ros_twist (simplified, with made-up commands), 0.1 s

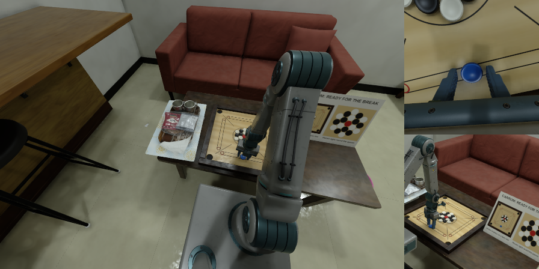R 418 16 510, -1 0 -100, -17 -99 1, 45. Base. Camera -6 167 1265, 56 13 -82, 23 -97 0

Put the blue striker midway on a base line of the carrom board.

twist: {linear: {x: 0.010, y: 0.002, z: 0.214}, angular: {x: 0.00, y: 0.00, z: 0.00}}
gripper: {position: 0.045}
cmd_vel: {linear: {x: 0.000, y: 0.000}, angular: {z: 0.00}}
